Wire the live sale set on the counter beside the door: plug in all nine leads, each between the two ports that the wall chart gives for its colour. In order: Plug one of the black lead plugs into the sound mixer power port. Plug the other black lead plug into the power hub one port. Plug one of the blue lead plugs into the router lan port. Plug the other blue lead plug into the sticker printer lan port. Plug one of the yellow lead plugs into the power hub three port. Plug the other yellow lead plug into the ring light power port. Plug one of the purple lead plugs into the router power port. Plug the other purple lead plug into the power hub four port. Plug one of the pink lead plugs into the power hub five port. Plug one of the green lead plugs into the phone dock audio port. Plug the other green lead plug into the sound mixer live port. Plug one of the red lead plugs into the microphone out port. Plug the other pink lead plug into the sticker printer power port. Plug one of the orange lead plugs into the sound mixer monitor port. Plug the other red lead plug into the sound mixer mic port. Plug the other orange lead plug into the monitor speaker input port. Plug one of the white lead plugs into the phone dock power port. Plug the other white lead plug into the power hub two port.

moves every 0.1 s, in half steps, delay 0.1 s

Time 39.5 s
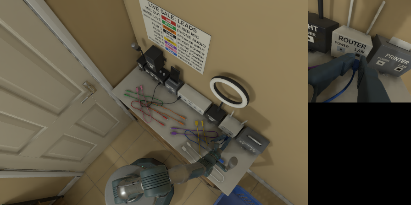C567 R575785302566533567573492432013e474690243

R504496507
R504496507
R504496507
R504496507506500494500
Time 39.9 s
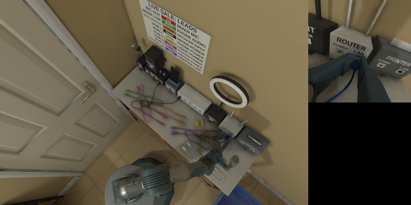C567 R576785304566534567573493432013e475691243

R504494507510500489500
R504494507508500490500
hold
hold
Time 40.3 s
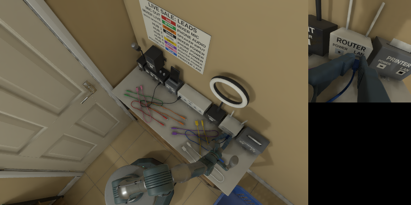C567 R577785304567528569573493432013e477692244

hold
R507492508508500491500
R508490509514500485500
R511490512514500488500
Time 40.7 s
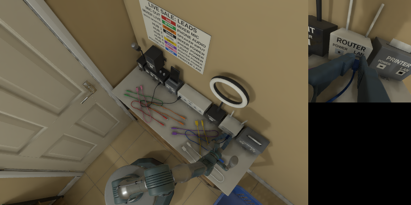C567 R577785304568524570573493432013e478693244

R512492516
R515494517496500502500
R519496522493502503500
R517498521495502503500
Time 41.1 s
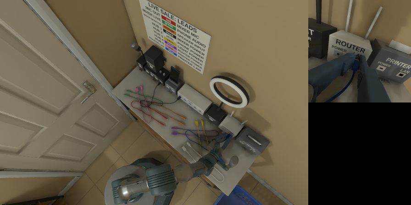C567 R578784305567523570573493432013e480695245

hold
hold
hold
R503498505
R498498501
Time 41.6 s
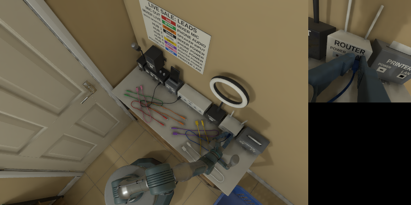C567 R579784306568524569572493431013e479694245

R496498500
hold
hold
R497498499500500500510
R499496498500500500507
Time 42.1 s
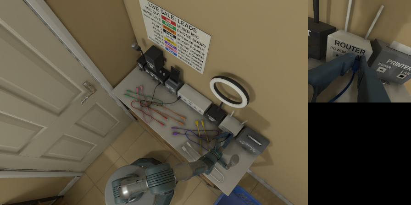C567 R579784306568524569572492431013e479694245

R497488495
R491474491
R485462485
R485456483
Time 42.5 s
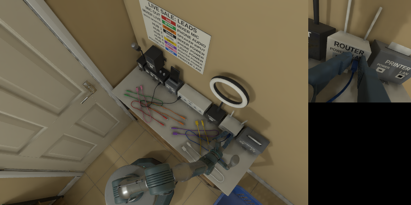C567 R578783305568524569572492431020e477693244

R485460485500502509500
R487470489499506521500
R490480488498510527500
R488488486495512531519
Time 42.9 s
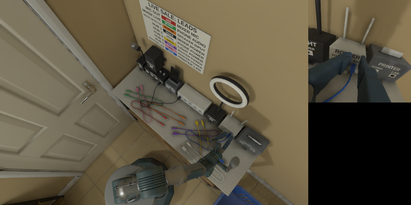C567 R576775302568529568571497430020e470687241

R487494482493516531500
R485496476493520530500
R484498473492524528500
R483500473490528527500
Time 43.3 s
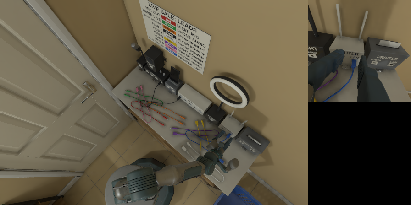C567 R573774298567546559562509422039e461682240

R482502472487534523500
R481504467487538521500
R479504463487542519500
R477508461485544517500
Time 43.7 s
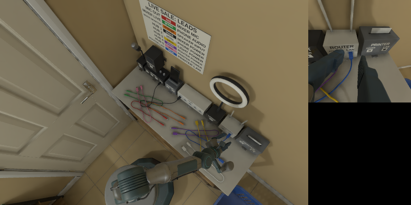C567 R570775292569561539540512409039e454679241

R477512463485544513500
R475514462486546510500
R477512462486548503500
R477512461484548500500
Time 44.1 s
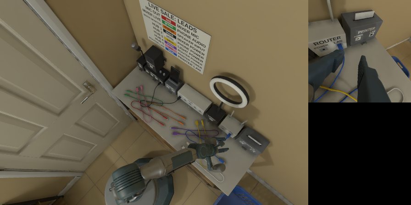C567 R567777284570570510508506401039e450678244

R477514463482546495500
R478514462481546490500
R479512465479544483500
R481512465480544480500
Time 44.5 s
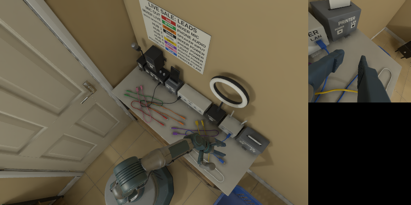C567 R562780276571567478475495403039e452680250

R482512469477542475500
R483514472476538470500
R486516478476530468500
R489516483479524469500
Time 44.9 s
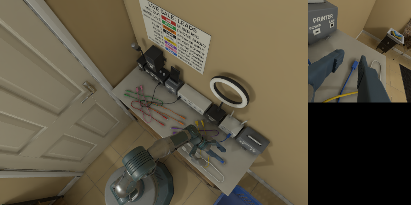C567 R559783270570549448446489417039e460687261

R492510490486514482500
R494502496494506492500
hold
R497498499500500500500
